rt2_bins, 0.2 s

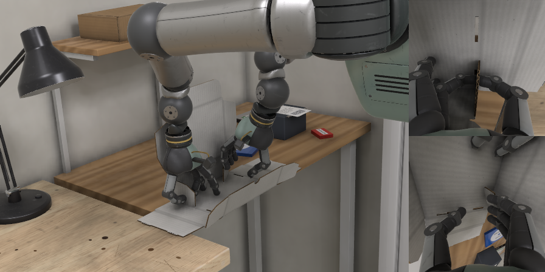R 558 -124 44, 46 -3 -89, 87 24 44, 41, tips 0 -30 145, 23 27 147, 0 28 147, -23 28 147. L 581 60 10, 0 -5 -100, 4 100 -5, 0, tips 0 10 127, 23 -81 144, 0 -5 130, -23 -81 144. Base. Camera -353 1012 616, 64 -70 -32, -75 -66 -6

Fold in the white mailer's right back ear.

0 128 128 128 128 128 128 173 128 128 128 128 129 128 128 128 128 128 128 128 128 128 128 128 128 128 255 128 128 128 128 128 128 128 128 128 128 128 128 128 128 128
